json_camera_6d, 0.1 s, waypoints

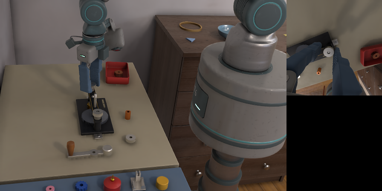R -157 -42 1151, -6 82 57, 41 -50 76, 38. Base. Camera 652, 10 -85 -52
{"arm": {"position": [-0.157, -0.042, 1.151], "rotation": [-0.910, -0.283, 0.302, 0.409, -0.503, 0.761], "gripper": 0.038}, "base": [0.000, 0.000, 0.000]}

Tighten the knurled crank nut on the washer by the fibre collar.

{"arm": {"position": [-0.155, -0.039, 1.148], "rotation": [-0.783, -0.388, 0.486, 0.620, -0.418, 0.664], "gripper": 0.014}, "base": [0.000, 0.000, 0.000]}
